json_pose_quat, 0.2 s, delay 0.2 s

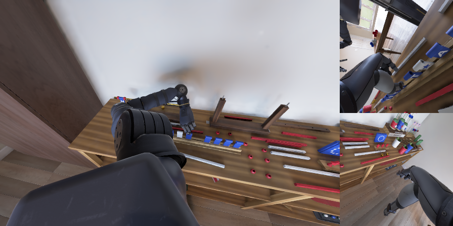R 510 -201 1177, 0 0 -100, 100 0 0, 96, tips 15 -12 123, 21 106 124, 4 106 125, -13 107 122, -28 104 102. L 314 395 960, 40 -25 -88, 53 85 -1, 19, tips 15 -23 124, 15 -71 125, 6 -44 74, -10 -41 66, -22 -39 59. Base. Head 70 46. Camera 77 76 1487, 24 65 -72, 94 -34 0
{"right": {"position": [0.510, -0.201, 1.177], "rotation": [0.000, 0.707, 0.707, 0.000], "gripper": 0.096, "thumb": [0.015, -0.012, 0.123], "index": [0.021, 0.106, 0.124], "middle": [0.004, 0.106, 0.125], "ring": [-0.013, 0.107, 0.122], "little": [-0.028, 0.104, 0.102]}, "left": {"position": [0.314, 0.395, 0.960], "rotation": [0.234, 0.265, 0.933, -0.070], "gripper": 0.019, "thumb": [0.015, -0.023, 0.124], "index": [0.015, -0.071, 0.125], "middle": [0.006, -0.044, 0.074], "ring": [-0.010, -0.041, 0.066], "little": [-0.022, -0.039, 0.059]}, "base": [0.000, 0.000, 0.000], "head": [1.222, 0.801]}

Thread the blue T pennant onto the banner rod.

{"left": {"position": [0.314, 0.395, 0.932], "rotation": [0.234, 0.266, 0.933, -0.065], "gripper": 0.020, "index": [0.015, -0.070, 0.125], "ring": [-0.010, -0.041, 0.065]}, "head": [1.220, 0.800]}
